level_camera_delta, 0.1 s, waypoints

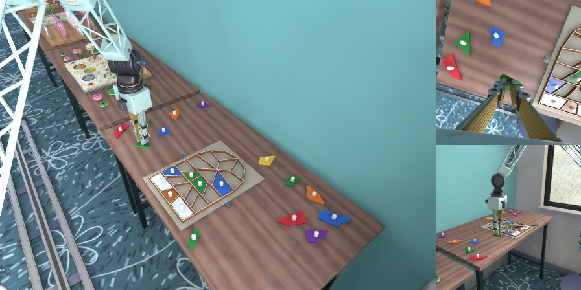R -315 769 921, 0 100 1, 73 1 -68, 13. Base. Camera 863, 0 66 75, 100 0 0

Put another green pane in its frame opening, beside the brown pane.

R535499461499518500499 B500500500
